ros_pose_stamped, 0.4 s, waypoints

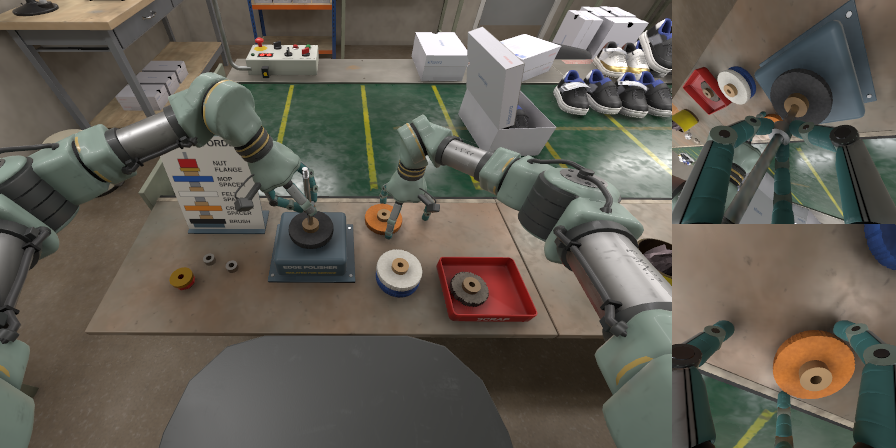R 612 -168 803, 0 0 -100, 0 100 0, 122, tips 0 -69 146, 60 34 147, -59 34 147. L 512 60 953, 0 -46 -89, 0 89 -46, 20, tips 0 15 144, 17 -11 145, -14 -11 145. Base. Head 0 50. Camera 103 0 1384, 64 0 -77, 0 -100 0
right_pose: {position: {x: 0.6120, y: -0.1682, z: 0.8025}, orientation: {x: 0.002, y: -1.000, z: 0.000, w: 0.001}}
right_gripper: {position: 0.1219}
right_thumb: {thumb_x: 0.0000, thumb_y: -0.0691, thumb_z: 0.1464}
right_index: {index_x: 0.0598, index_y: 0.0345, index_z: 0.1466}
right_middle: {middle_x: -0.0595, middle_y: 0.0343, middle_z: 0.1465}
left_pose: {position: {x: 0.5115, y: 0.0599, z: 0.9530}, orientation: {x: 0.000, y: 0.972, z: -0.235, w: 0.001}}
left_gripper: {position: 0.0197}
left_thumb: {thumb_x: 0.0000, thumb_y: 0.0155, thumb_z: 0.1440}
left_index: {index_x: 0.0170, index_y: -0.0115, index_z: 0.1453}
left_middle: {middle_x: -0.0139, middle_y: -0.0109, middle_z: 0.1446}
base: {forward: 0.0000, left: 0.0000, turn_left: 0.000}
head: {pan: 0.000, tilt: 0.873}

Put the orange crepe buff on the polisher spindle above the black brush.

right_pose: {position: {x: 0.6121, y: -0.1679, z: 0.8024}, orientation: {x: 0.002, y: -1.000, z: -0.001, w: 0.001}}
right_gripper: {position: 0.1223}
right_thumb: {thumb_x: 0.0000, thumb_y: -0.0693, thumb_z: 0.1461}
right_index: {index_x: 0.0601, index_y: 0.0346, index_z: 0.1465}
right_middle: {middle_x: -0.0598, middle_y: 0.0345, middle_z: 0.1465}
left_pose: {position: {x: 0.5118, y: 0.0607, z: 0.9157}, orientation: {x: -0.002, y: 0.972, z: -0.235, w: 0.000}}
left_gripper: {position: 0.0045}
left_thumb: {thumb_x: 0.0010, thumb_y: 0.0126, thumb_z: 0.1434}
left_index: {index_x: -0.0058, index_y: -0.0005, index_z: 0.1315}
left_middle: {middle_x: 0.0044, middle_y: -0.0062, middle_z: 0.1353}
base: {forward: -0.0001, left: 0.0000, turn_left: 0.000}
head: {pan: 0.000, tilt: 0.871}
